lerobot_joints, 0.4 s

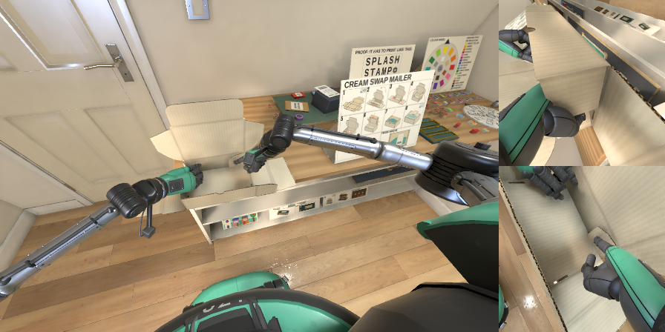R joints 62 54 -72 115 58 -69 29, 435 -138 843, -23 -13 -97, 82 51 -26, 0, tips 27 84 87, 24 145 95, 5 40 64, -9 38 58, -21 38 55. L joints 30 51 -53 115 33 -31 -51, 499 99 823, 79 5 -61, 1 100 9, 5, tips 20 -62 113, 20 -95 126, 4 -68 122, -14 -62 117, -28 -95 107. Torso joints 259. Base. Head -14 45. Camera 122 -21 1307, 61 -17 -78, -24 -97 3
{"right_j1.pos": 61.6, "right_j2.pos": 54.1, "right_j3.pos": -71.8, "right_j4.pos": 115.2, "right_j5.pos": 58.0, "right_j6.pos": -69.3, "right_j7.pos": 28.6, "right_grip.pos": 0, "right_thumb_x.pos": 27.0, "right_thumb_y.pos": 83.8, "right_thumb_z.pos": 87.2, "right_index_x.pos": 24.1, "right_index_y.pos": 145.0, "right_index_z.pos": 95.4, "right_middle_x.pos": 5.5, "right_middle_y.pos": 40.4, "right_middle_z.pos": 63.9, "right_ring_x.pos": -9.4, "right_ring_y.pos": 37.6, "right_ring_z.pos": 58.4, "right_little_x.pos": -20.8, "right_little_y.pos": 37.8, "right_little_z.pos": 54.7, "left_j1.pos": 29.6, "left_j2.pos": 51.4, "left_j3.pos": -52.8, "left_j4.pos": 115.1, "left_j5.pos": 33.3, "left_j6.pos": -31.1, "left_j7.pos": -50.8, "left_grip.pos": 5, "left_thumb_x.pos": 19.7, "left_thumb_y.pos": -61.6, "left_thumb_z.pos": 112.8, "left_index_x.pos": 19.6, "left_index_y.pos": -94.6, "left_index_z.pos": 126.1, "left_middle_x.pos": 3.6, "left_middle_y.pos": -67.9, "left_middle_z.pos": 121.6, "left_ring_x.pos": -13.7, "left_ring_y.pos": -62.1, "left_ring_z.pos": 116.8, "left_little_x.pos": -28.4, "left_little_y.pos": -95.2, "left_little_z.pos": 107.0, "t1.pos": 259.5, "forward.pos": 0.0, "left.pos": 0.0, "turn_left.pos": 0.0, "pan.pos": -14.1, "tilt.pos": 44.9}

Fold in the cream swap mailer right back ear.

{"right_j1.pos": 62.8, "right_j2.pos": 57.2, "right_j3.pos": -71.3, "right_j4.pos": 115.0, "right_j5.pos": 64.3, "right_j6.pos": -70.7, "right_j7.pos": 18.2, "right_grip.pos": 0, "right_thumb_x.pos": 27.7, "right_thumb_y.pos": 83.9, "right_thumb_z.pos": 87.2, "right_index_x.pos": 29.0, "right_index_y.pos": 148.6, "right_index_z.pos": 89.8, "right_middle_x.pos": 5.5, "right_middle_y.pos": 40.6, "right_middle_z.pos": 64.0, "right_ring_x.pos": -9.4, "right_ring_y.pos": 37.6, "right_ring_z.pos": 59.2, "right_little_x.pos": -20.1, "right_little_y.pos": 37.1, "right_little_z.pos": 55.4, "left_j1.pos": 28.8, "left_j2.pos": 51.1, "left_j3.pos": -53.0, "left_j4.pos": 114.1, "left_j5.pos": 31.8, "left_j6.pos": -30.6, "left_j7.pos": -50.9, "left_grip.pos": 0, "left_thumb_x.pos": 20.3, "left_thumb_y.pos": -73.5, "left_thumb_z.pos": 104.1, "left_index_x.pos": 23.6, "left_index_y.pos": -95.7, "left_index_z.pos": 126.2, "left_middle_x.pos": 4.3, "left_middle_y.pos": -58.3, "left_middle_z.pos": 117.5, "left_ring_x.pos": -12.6, "left_ring_y.pos": -54.2, "left_ring_z.pos": 113.3, "left_little_x.pos": -27.6, "left_little_y.pos": -94.9, "left_little_z.pos": 107.3, "t1.pos": 259.0, "forward.pos": 0.0, "left.pos": -0.1, "turn_left.pos": 0.0, "pan.pos": -14.2, "tilt.pos": 44.9}
